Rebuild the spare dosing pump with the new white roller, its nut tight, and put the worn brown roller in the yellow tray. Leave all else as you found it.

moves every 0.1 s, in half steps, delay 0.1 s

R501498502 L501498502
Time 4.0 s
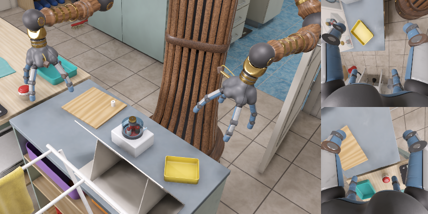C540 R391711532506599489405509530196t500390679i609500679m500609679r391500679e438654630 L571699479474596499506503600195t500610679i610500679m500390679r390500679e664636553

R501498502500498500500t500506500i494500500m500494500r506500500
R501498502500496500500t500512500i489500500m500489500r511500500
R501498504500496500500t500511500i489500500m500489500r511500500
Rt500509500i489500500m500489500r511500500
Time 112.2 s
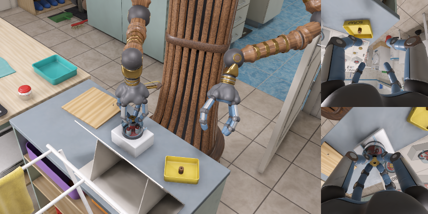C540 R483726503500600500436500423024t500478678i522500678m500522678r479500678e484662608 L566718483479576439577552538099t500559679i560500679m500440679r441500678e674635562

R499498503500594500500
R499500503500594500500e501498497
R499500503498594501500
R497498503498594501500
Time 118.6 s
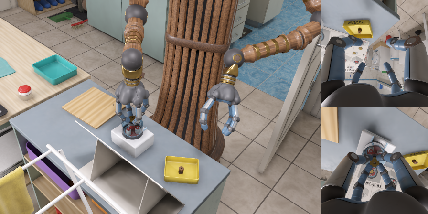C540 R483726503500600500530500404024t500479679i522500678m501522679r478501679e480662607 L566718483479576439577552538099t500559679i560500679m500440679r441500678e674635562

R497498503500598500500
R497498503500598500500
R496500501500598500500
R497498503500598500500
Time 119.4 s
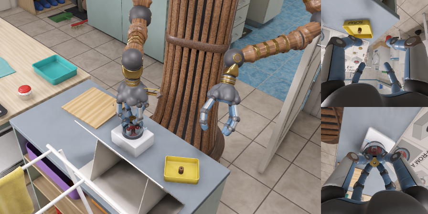C540 R483727503500600500410500456024t500479679i522500678m501522679r478500679e484663608 L566718483479576439577552538099t500559679i560500679m500440679r441500678e674635562

R497498503498598501500
R497498503498596501500
R497498503500594500500
R497498503500592500500
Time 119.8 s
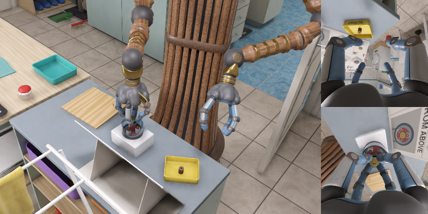C540 R483727503500600500404500528024t500479679i522500678m501522679r478500679e487663608 L566718483479576439577552538099t500559679i560500679m500440679r441500678e674635562

R497498503500592500500t500507496i492501496m498490495r510499495
R497498503500594500500t500502499i498500499m500497499r503500499
R497498503500592500500t500499500i501500500m500501500r499500500
R499498503501562502500t500499500i502500500m500502500
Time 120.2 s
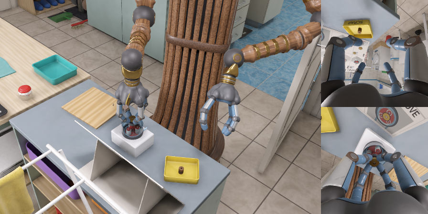C540 R483727503500600500454500589026t500477680i522500678m501522679r477499679e489663607 L566718483479576439577552538099t500559679i560500679m500440679r441500678e674635562

Rt500499500i502501500m500502500r499500499
Rt500498500i503501500m500502500r498500500
Rt500495499i505500500m500505499r496500499
Rt500495499m500504500r496500500
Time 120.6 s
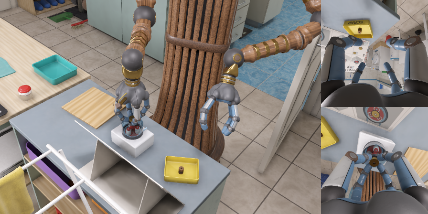C540 R483727503499600501463499593031t500474679i526500678m501525679r474500679e490663607 L566718483479576439577552538099t500559679i560500679m500440679r441500678e674635562

R499498503498484501500t500497500i502500501r497500500
R500498504499446498500m499501500
R500500504499416498500t500501500i500500501
R499500503500404500500e483498496
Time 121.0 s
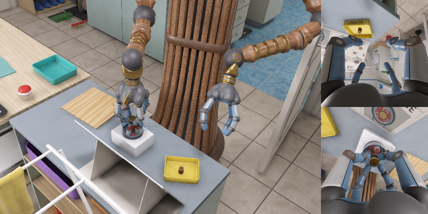C540 R483727503500600500432500573037t500471679i528500679m500528679r472500679e489663608 L566718483479576439577552538099t500559679i560500679m500440679r441500678e674635562

R499498503500402500500
R496498501500402500500
R498498501500404500500
R499498503499404498500
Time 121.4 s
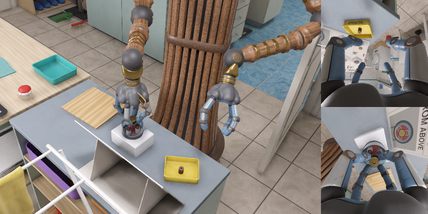C540 R483727503499600500400499507036t500472679i528500679m500528678r472500679e486663607 L566718483479576439577552538099t500559679i560500679m500440679r441500678e674635562

R499498503499402498500
R499500503500402500500
R499498503500404500500
R499498503500404500500
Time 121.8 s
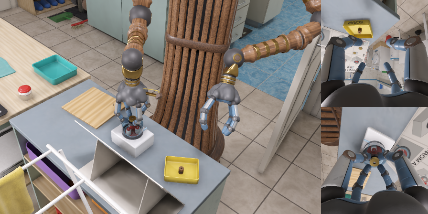C540 R483727503500600500422500437036t500472679i528500679m500528678r472500679e484663608 L566718483479576439577552538099t500559679i560500679m500440679r441500678e674635562

R499498503500402500500
R499500503500402500500
R499500503500404500500
R499498503500404500500
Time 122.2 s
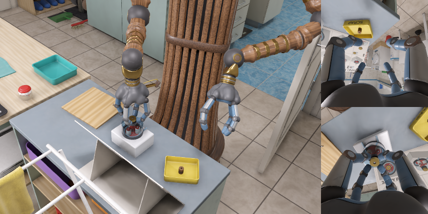C540 R483727503500600500487500401036t500472679i528500679m500528678r472500679e482662608 L566718483479576439577552538099t500559679i560500679m500440679r441500678e674635562

R499498503500402500500e478494493
R499498503500402500500
R497500503502404499500
R499498503502404499500
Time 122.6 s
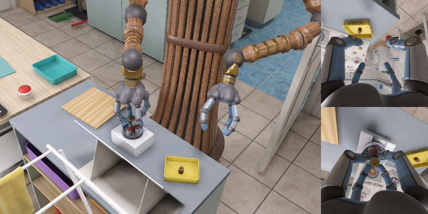C540 R483727503500600500558500419036t500472679i528500679m500528678r472500679e478662607 L566718483479576439577552538099t500559679i560500679m500440679r441500678e674635562

R499498503500402500500
R499498503500402500500
R500498504500404500500
R500498504499404498500
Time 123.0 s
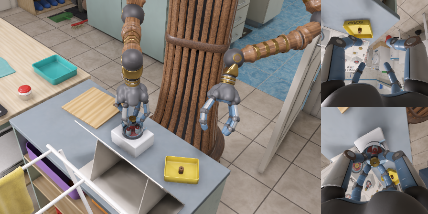C540 R483727503500600501598500480036t500472679i528500679m500528678r472500679e475661607 L566718483479576439577552538099t500559679i560500679m500440679r441500678e674635562

R499500503499402498500
R498498501500402500500
R499498503500404500500
R497498503500404500500
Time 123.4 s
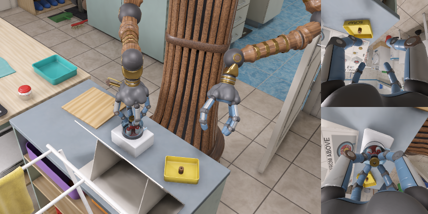C540 R483727503500600501585500553036t500472679i528500679m500528678r472500679e471660607 L566718483479576439577552538099t500559679i560500679m500440679r441500678e674635562

R500500504500400500500e470490494
R499498503500404500500t500503500i497500500m500498500r503500500
R497498503499430498500t500505500i495500500m500496500r505500500
R499498503499458498500t500505500i495500500
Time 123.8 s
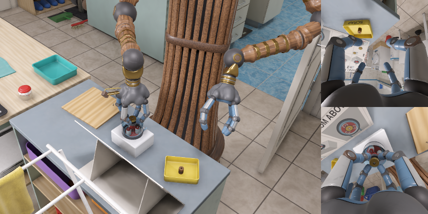C540 R483727503499600500533500594032t500474679i526500679m500526679r474500679e466659606 L566718483479576439577552538099t500559679i560500679m500440679r441500678e674635562

R499498503t500505500i494500500m500496500r505500500
R499498503500508500500t500500499i494500500m500496501r501500500
R499498503500532500500t500500499i494500499m500495500
R499500503500550500500t500504498i496500497m500496498r506500497
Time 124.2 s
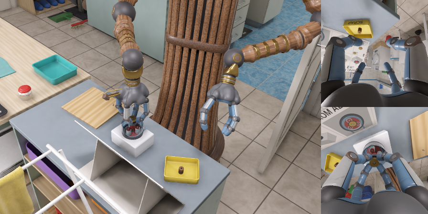C540 R482727503499600500536500593028t500476679i522499680m500523680r475500680e466659606 L566718483479576439577552538099t500559679i560500679m500440679r441500678e674635562

R499500503500574500500t500508498i491501495m500492495r511500495
R501500502500594500500t500511496i487501492m499487492r516500492
R501500502500600500500
R499498503498598501500
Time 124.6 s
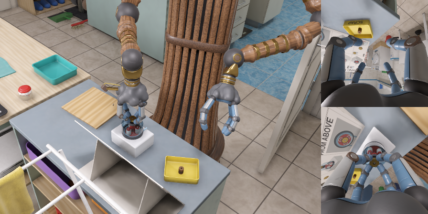C540 R483727503500600501586499552024t500479679i521499679m502523679r477501679e471660607 L566718483479576439577552538099t500559679i560500679m500440679r441500678e674635562

R499498503498598501500i487501493r513498493
R499498503500598500500m497487493
R499498503500598500500
R498498501500598500500
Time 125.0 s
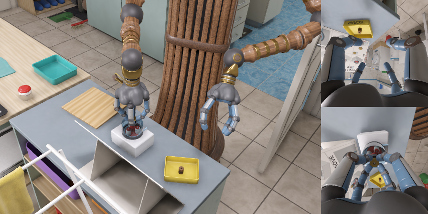C540 R483727503500600500598500479024t500479679i521499679m502523678r477501679e476661607 L566718483479576439577552538099t500559679i560500679m500440679r441500678e674635562

R498498501500598500500
R498498501500598500500
R498498501500598500500
R498498501500596500500
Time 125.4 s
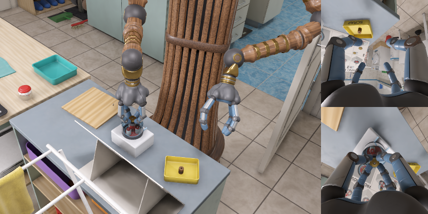C540 R483727503500600501556500417024t500479679i521499679m502523678r477501679e479662607 L566718483479576439577552538099t500559679i560500679m500440679r441500678e674635562

R496498501498596501500
R496498501498598501500t500509495i487502493m497488494r513497494
R496498501500598500500i488503494
R496498501500598500500
